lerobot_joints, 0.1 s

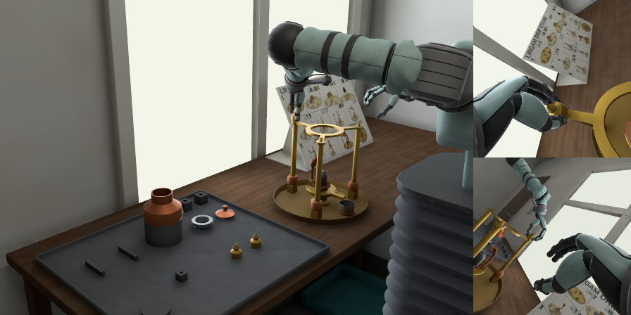R joints 46 87 -77 108 28 38 30, 440 -250 242, 34 62 -71, 46 55 70, 44, tips 12 11 105, 20 68 106, 6 67 105. L joints 95 38 -94 85 91 -45 45, 550 -3 250, 0 1 -100, -73 68 1, 19, tips 14 -23 104, 21 -55 105, 5 -55 105. Torso joints 327. Base. Camera -377 1194 698, 65 -67 -36, -72 -70 0
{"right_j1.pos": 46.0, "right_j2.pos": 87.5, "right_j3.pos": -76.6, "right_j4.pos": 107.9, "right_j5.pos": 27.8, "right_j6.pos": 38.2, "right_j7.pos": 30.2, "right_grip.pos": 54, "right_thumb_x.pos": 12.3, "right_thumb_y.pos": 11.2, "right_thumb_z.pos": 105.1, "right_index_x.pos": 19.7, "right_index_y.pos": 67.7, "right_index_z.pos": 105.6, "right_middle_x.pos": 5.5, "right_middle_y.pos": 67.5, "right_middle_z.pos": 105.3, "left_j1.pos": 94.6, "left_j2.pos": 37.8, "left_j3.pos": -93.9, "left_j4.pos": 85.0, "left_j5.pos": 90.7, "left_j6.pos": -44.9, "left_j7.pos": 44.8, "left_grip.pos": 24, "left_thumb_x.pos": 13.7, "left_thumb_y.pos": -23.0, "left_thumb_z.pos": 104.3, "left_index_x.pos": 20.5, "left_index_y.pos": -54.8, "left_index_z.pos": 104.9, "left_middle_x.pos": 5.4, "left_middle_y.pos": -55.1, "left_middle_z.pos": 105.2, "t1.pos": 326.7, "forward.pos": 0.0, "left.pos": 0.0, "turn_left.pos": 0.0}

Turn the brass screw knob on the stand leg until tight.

{"right_j1.pos": 46.1, "right_j2.pos": 87.5, "right_j3.pos": -76.6, "right_j4.pos": 107.9, "right_j5.pos": 27.8, "right_j6.pos": 38.2, "right_j7.pos": 30.2, "right_grip.pos": 54, "right_thumb_x.pos": 12.4, "right_thumb_y.pos": 11.0, "right_thumb_z.pos": 105.1, "right_index_x.pos": 19.7, "right_index_y.pos": 67.9, "right_index_z.pos": 105.6, "right_middle_x.pos": 5.5, "right_middle_y.pos": 67.5, "right_middle_z.pos": 105.2, "left_j1.pos": 86.4, "left_j2.pos": 36.4, "left_j3.pos": -81.9, "left_j4.pos": 74.8, "left_j5.pos": 116.4, "left_j6.pos": -51.7, "left_j7.pos": -3.5, "left_grip.pos": 6, "left_thumb_x.pos": 13.4, "left_thumb_y.pos": -34.5, "left_thumb_z.pos": 101.3, "left_index_x.pos": 19.6, "left_index_y.pos": -49.3, "left_index_z.pos": 103.4, "left_middle_x.pos": 5.3, "left_middle_y.pos": -49.0, "left_middle_z.pos": 103.2, "t1.pos": 326.8, "forward.pos": 0.0, "left.pos": 0.0, "turn_left.pos": 0.0}
